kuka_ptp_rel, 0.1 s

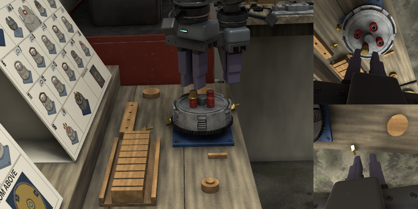R joints -22 4 -24 100 25 -78 -16, 266 -144 74, 0 0 -100, 25 -97 0, 17. L joints 7 -1 -28 82 -61 -88 -40, 358 17 126, 0 0 -100, -79 62 0, 21. Torso joints 786. Base. Camera 374 922 468, 6 -92 -40, -100 -4 -5

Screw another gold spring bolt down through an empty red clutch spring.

R: PTP_REL {A1 -0.01, A2 -0.64, A3 -0.59, A4 -1.98, A5 0.03, A6 1.84, A7 0.50}
L: PTP_REL {A1 -0.98, A2 0.61, A3 -1.19, A4 1.41, A5 6.17, A6 -0.04, A7 7.09}
